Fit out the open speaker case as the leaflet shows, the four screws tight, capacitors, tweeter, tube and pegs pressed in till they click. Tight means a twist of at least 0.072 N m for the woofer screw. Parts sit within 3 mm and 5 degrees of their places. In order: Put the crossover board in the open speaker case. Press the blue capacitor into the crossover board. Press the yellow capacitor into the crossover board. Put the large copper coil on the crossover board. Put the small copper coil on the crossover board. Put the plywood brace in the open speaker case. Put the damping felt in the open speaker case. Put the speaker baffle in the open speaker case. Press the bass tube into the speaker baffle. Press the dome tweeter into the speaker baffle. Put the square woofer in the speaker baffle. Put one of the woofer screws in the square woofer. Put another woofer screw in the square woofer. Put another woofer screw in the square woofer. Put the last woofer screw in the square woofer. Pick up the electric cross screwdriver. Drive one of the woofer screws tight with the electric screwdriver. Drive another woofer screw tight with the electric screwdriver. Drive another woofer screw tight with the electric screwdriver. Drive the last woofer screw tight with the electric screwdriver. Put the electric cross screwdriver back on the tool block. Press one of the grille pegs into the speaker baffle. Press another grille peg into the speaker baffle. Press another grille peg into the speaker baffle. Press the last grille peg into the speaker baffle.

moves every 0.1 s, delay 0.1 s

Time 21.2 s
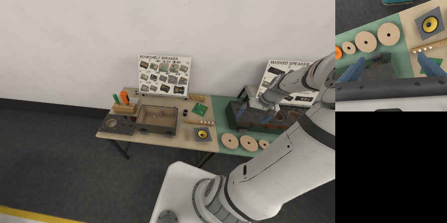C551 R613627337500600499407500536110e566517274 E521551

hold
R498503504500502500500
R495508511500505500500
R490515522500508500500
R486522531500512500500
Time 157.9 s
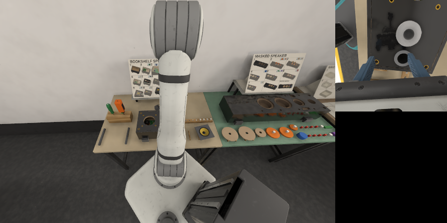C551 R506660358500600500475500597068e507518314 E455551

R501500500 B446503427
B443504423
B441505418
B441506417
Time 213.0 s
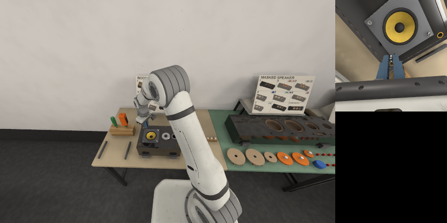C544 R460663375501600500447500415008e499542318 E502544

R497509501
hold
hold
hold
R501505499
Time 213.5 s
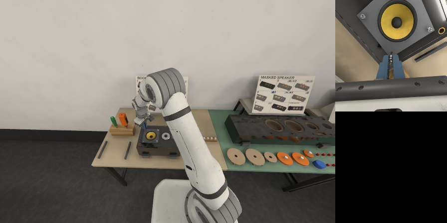C544 R459665375500600500447500415008e498543319 E502544

R502509498
R502511497
R501509499
hold
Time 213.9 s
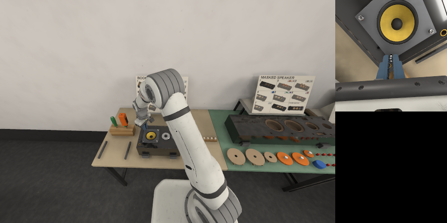C544 R459669374500600500447500415008e498544320 E502544

R500502500
hold
hold
hold
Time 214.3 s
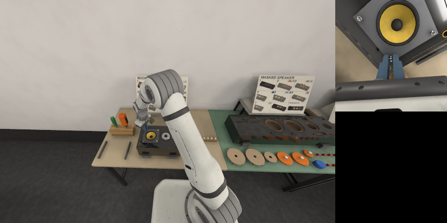C544 R459669374500600500447500415008e497545320 E502544

R500503500
R500505500499500499512
hold
R500501500500500500500
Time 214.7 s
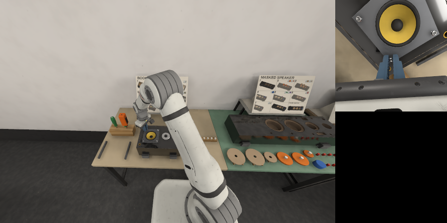C544 R459671374501600499447500415016e497546321 E502544

hold
hold
hold
R500490500
R499479500500499500540
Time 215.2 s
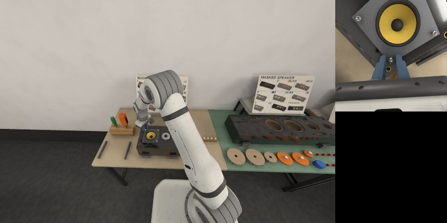C544 R459671374501600499447500415020e497545320 E502544

R491468503500493500540
R481464507500487500540
R467464513500484500539
R459467517500485500500
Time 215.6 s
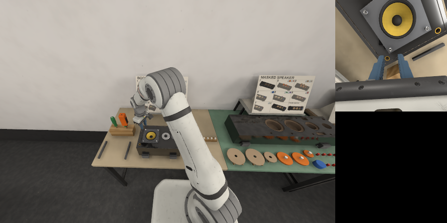C544 R454658376501600500457500410037e497542317 E502544

R454471519500488500500
R452475520500490500500
R451477520500490500500
R451479519500489501500
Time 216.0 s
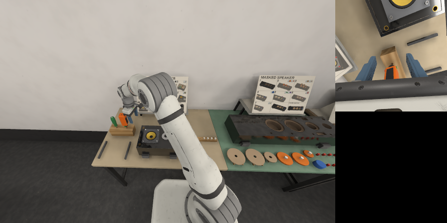C544 R436646384501600499473500404062e489550320 E502544

R456484518501488501500
R464491514501488501500
R477501509500490500500
R488509505500492500500
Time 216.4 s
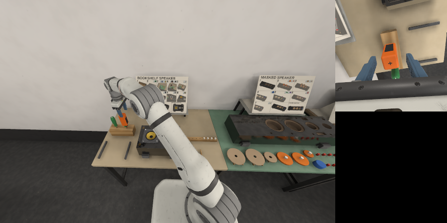C544 R419641391500600500489500401062e481563324 E502544

R496509502
R499503500501498501500
hold
hold
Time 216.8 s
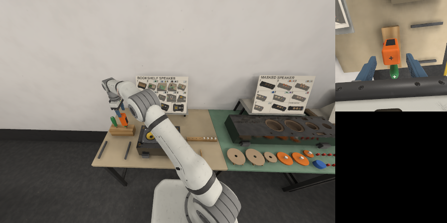C544 R417644391500600500495500400062e480564325 E502544

hold
R499509501
R497519501
R496530501
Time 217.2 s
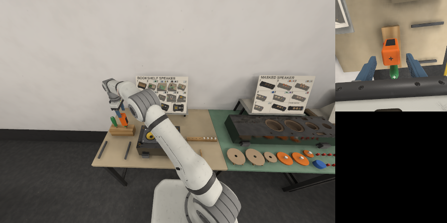C544 R417647392500600500494500400062e479566326 E502544

R496535501
R498537500
R500536500
R500528500
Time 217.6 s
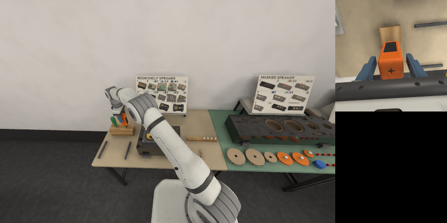C544 R416661392500600500495500400062e477572328 E502544

R500519500
R500509500
R500504500
hold
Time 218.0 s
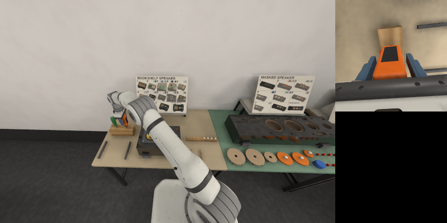C544 R416667392500600500494500400062e476574328 E502544

R500500500500500500460
R500499500500500500460
R500499500500500500460
R500499500500500500460
R500500500500500500460
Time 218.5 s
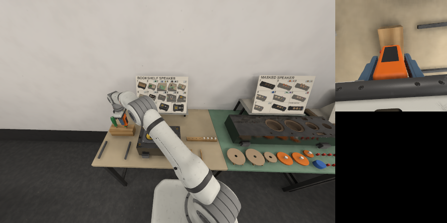C544 R416667392500600500494500400045e476574328 E502544

R500500500500499500460
R500500501500500500490
R500500500500500500490
R500500500500500500490
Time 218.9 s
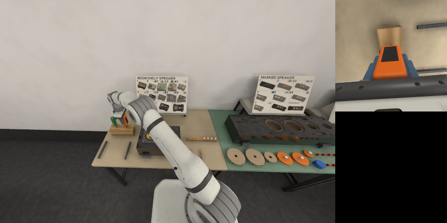C544 R416667392500600500495500400042e476575329 E502544

hold
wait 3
R500491500
R500481500
R501465500
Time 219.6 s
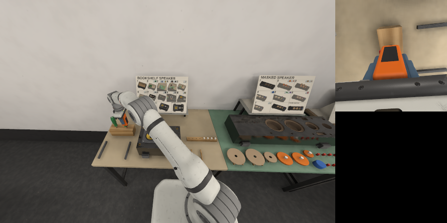C544 R416665391500600500495500400042e476573328 E502544

R501456499
R501452499
R504456498500501500500
R515461495500503500500
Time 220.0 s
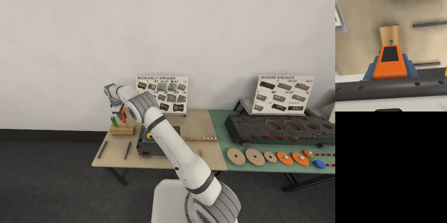C544 R416649391500600500495500400042e479566325 E502544

R528466490500504500500
R540471486500504500500
R545475484500504500500
R548480483500503500500
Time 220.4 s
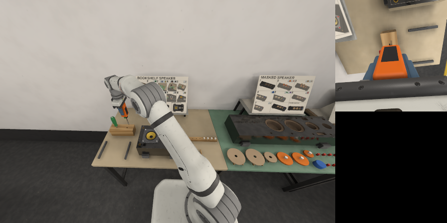C544 R428636388500600500490500401042e489549319 E502544

R549482482500503500500
R550484482500503499500
R548486483499503499500
R542491486499503499500
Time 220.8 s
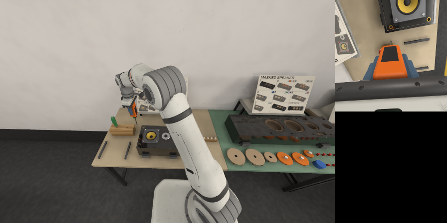C544 R448629381500600501485500401042e502535310 E502544

R533496488500503500500
R520504493500503500500
R509509496
R503508499
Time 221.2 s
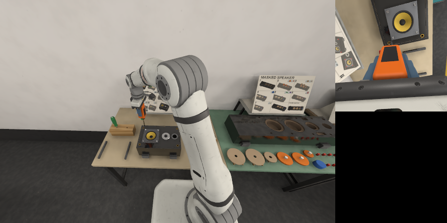C544 R459629377499600500481500402042e507531307 E502544

hold
hold
hold
hold
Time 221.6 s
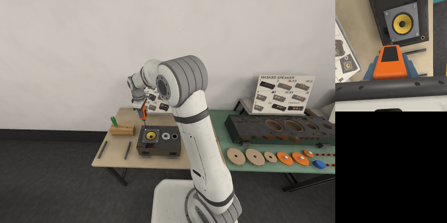C544 R460631376500600500481500402042e507531307 E502544

R499503497
R498506494
R498508494
R499507497
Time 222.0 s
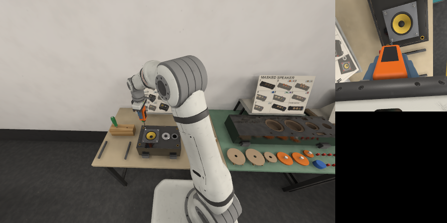C544 R459633375500600500481500402042e507531307 E502544

R500506499
R500505500
R500506500
R500506500
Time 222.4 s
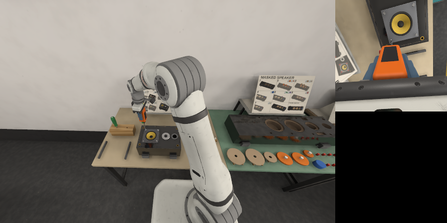C544 R459635375500600500481500402042e506532308 E502544

hold
R500507500
hold
hold
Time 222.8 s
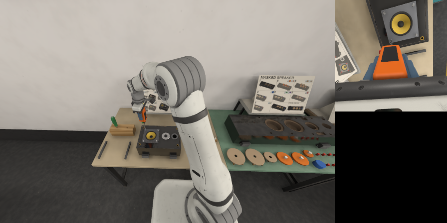C544 R459635375500600500481500402042e506532308 E502544

hold
hold
R500507500
hold
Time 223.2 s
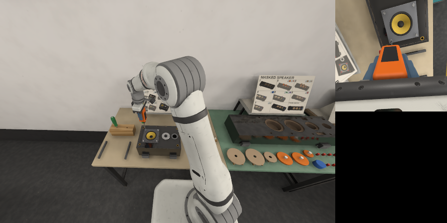C544 R459635375500600500481500402042e506532308 E502544

R500507500
hold
R500507500
hold
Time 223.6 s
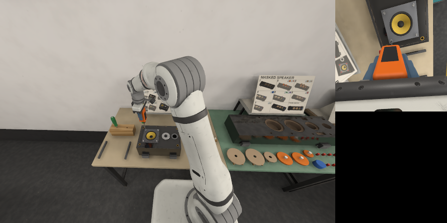C544 R459635375500600500481500402042e506532308 E502544

R500507500
hold
hold
R500507500
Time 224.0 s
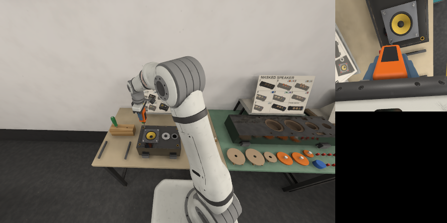C544 R459635375500600500481500402042e506532308 E502544

hold
R500507500
hold
R500507500
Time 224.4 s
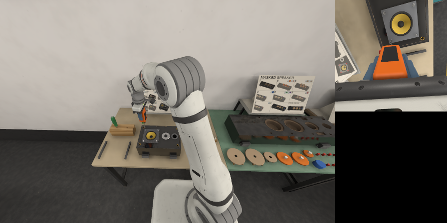C544 R459635375500600500481500402042e506532308 E502544

hold
hold
hold
hold
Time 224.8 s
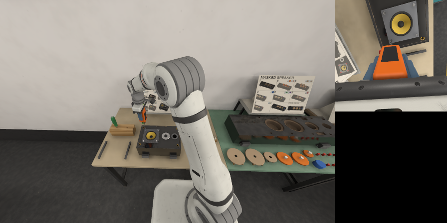C544 R459635375500600500481500402042e506532308 E502544

hold
hold
hold
hold
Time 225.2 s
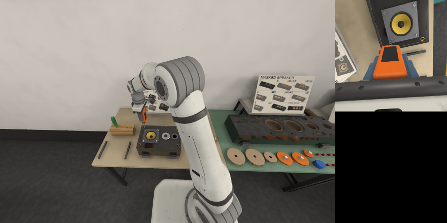C544 R459635375500600500483500401042e506532308 E502544

R500506500500502500500
hold
hold
R500503500500501500500
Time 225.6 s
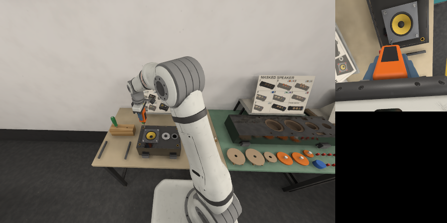C544 R459635375500600500483500401042e506532308 E502544

R500501500500498499500
R500499500
R500498500
R501497500
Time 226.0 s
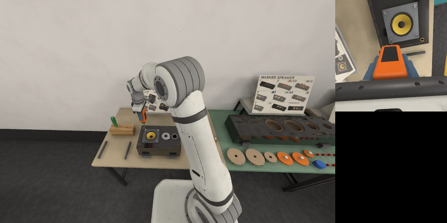C544 R459635374500600500485500401042e506532308 E502544

R501495500
R501493500
R501492500
hold
R499498500
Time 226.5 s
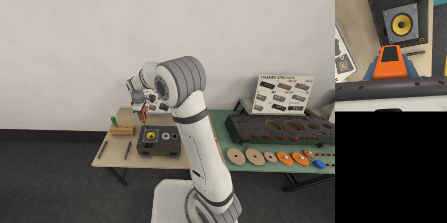C544 R459633375501600500485500401042e507531307 E502544

hold
hold
hold
R504492499
R509486498
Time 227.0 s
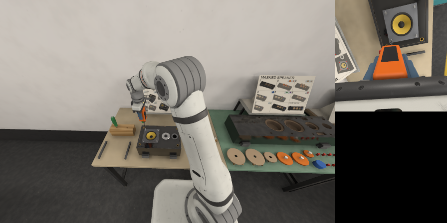C544 R459633375501600500485500401042e507531307 E502544

R521486497
R533493495500500501500
R543498495
R546499493
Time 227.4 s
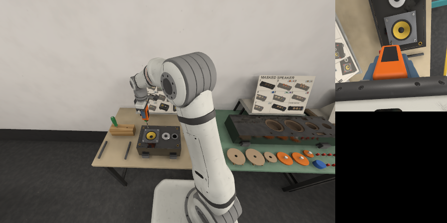C544 R468630373500600500485500401042e514526302 E502544

R537501494
R525504496
R512504499
hold
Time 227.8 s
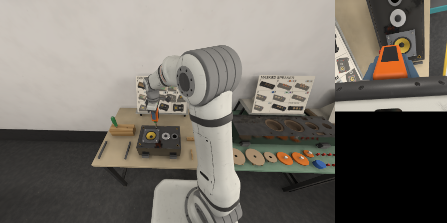C544 R482631371500600500485500401042e519524300 E502544

hold
hold
R500502504
R500506507
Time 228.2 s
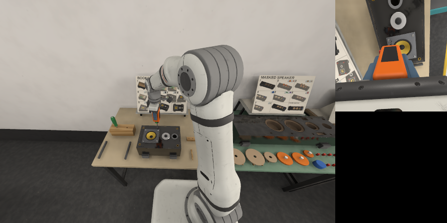C544 R482632372500600500485500401042e519524301 E502544

R501508507
R500507503
R500505500
R500505499501500500500
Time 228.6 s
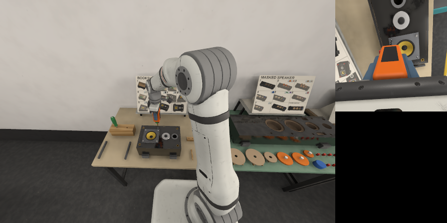C544 R482634374500600500485500401042e518526303 E502544

R500506500
R500507501
hold
R500508501
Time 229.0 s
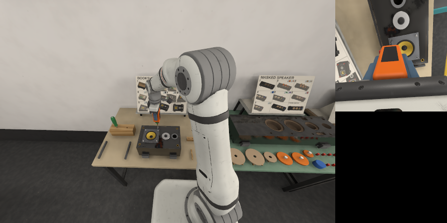C544 R482634374500600500485500401042e518526304 E502544

hold
hold
hold
hold
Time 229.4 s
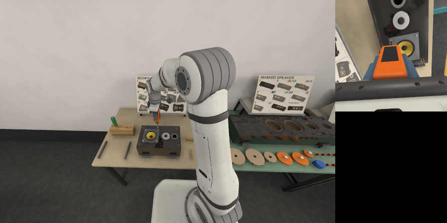C544 R482634374500600500485500401042e518526304 E502544

R500508500
hold
hold
R500508501
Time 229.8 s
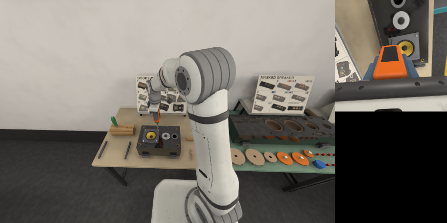C544 R482635374500600500485500401042e518526304 E502544

hold
hold
hold
R500508501
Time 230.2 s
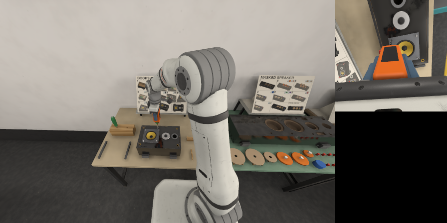C544 R482635374500600500485500401042e518526304 E502544

hold
hold
R500508500
hold
